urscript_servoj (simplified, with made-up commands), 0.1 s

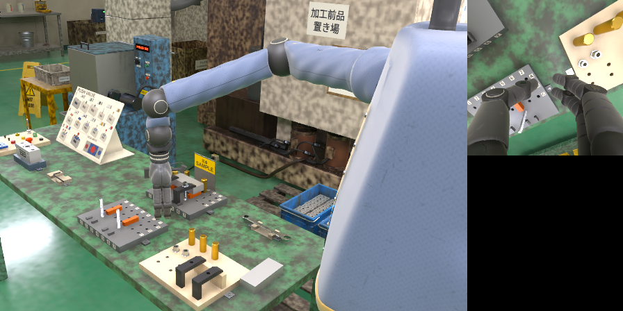R joints 87 43 -105 93 -73 -2 11, 786 -303 91, -2 1 -100, -62 78 2, 25, tips 0 -25 177, 15 23 178, -15 23 178. Torso joints 848. Base. Camera 49 773 825, 38 -84 -38, -90 -42 4
servoj([1.5220, 0.7554, -1.8411, 1.6260, -1.2725, -0.0399, 0.1936])
rq_move(212)
set_thumb([0.000, -0.025, 0.177])
set_index([0.015, 0.023, 0.178])
set_middle([-0.015, 0.023, 0.178])
set_torso([0.848])
set_base([0.000, 0.000, 0.0000])

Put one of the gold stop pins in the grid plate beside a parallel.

servoj([1.5121, 0.7988, -1.8247, 1.7256, -1.2920, -0.0703, 0.4119])
set_torso([0.850])
set_base([0.000, 0.000, -0.0005])
